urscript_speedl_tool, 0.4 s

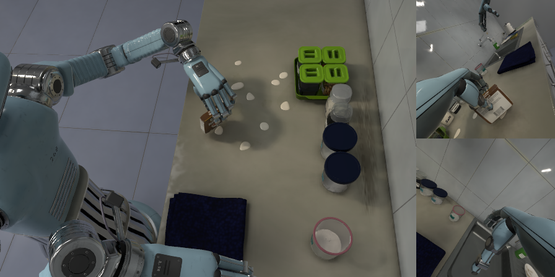R -60 638 95, 0 100 0, 99 0 -13, 108, tips 16 23 126, 25 155 127, 7 155 127, -11 156 122, -28 156 103. L -65 833 567, 10 98 -14, -52 17 84, 20, tips 16 -71 128, 25 -108 127, 6 -107 127, -12 -106 123, -28 -106 106. Camera 919, -8 86 50, 100 10 0

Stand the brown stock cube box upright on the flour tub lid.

speedl(in_tool([0.000, 0.000, 0.000, 0.00, 0.00, 0.00]), a=5) # right
rq_move(0) # right
set_thumb([0.000, 0.000, 0.000]) # right
set_index([0.000, 0.000, 0.000]) # right
set_middle([0.000, 0.000, 0.000]) # right
set_ring([0.000, 0.000, 0.000]) # right
set_little([0.000, 0.000, 0.000]) # right
speedl(in_tool([-0.009, -0.116, -0.175, -0.01, -0.03, -0.19]), a=5) # left
rq_move(242) # left
set_thumb([0.000, 0.000, 0.000]) # left
set_index([0.000, 0.000, 0.000]) # left
set_middle([0.000, 0.000, 0.000]) # left
set_ring([0.000, 0.000, 0.000]) # left
set_little([0.000, 0.000, 0.000]) # left
